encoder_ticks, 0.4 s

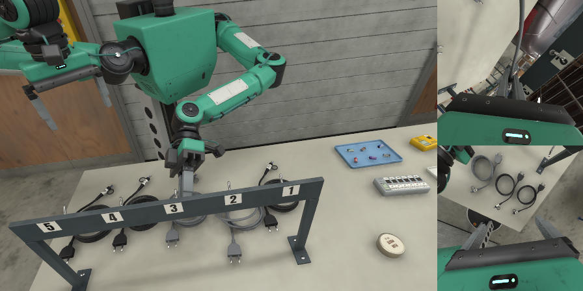R joints 36 112 -9 126 -58 101 -149, 321 -455 326, 0 0 -100, 0 -100 0, 110. L joints 81 -19 -90 72 -159 50 7, 592 -408 188, 66 -66 -37, 56 9 82, 10. Torso joints 614. Camera 867 -560 568, -57 54 -62, 72 69 -7
2456,3327,1944,3486,1388,3194,348,110,2972,1833,1029,2866,235,2614,2125,10,614

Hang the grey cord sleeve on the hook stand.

2457,3327,1944,3486,1388,3194,347,110,2973,1833,1030,2864,238,2613,2123,33,614
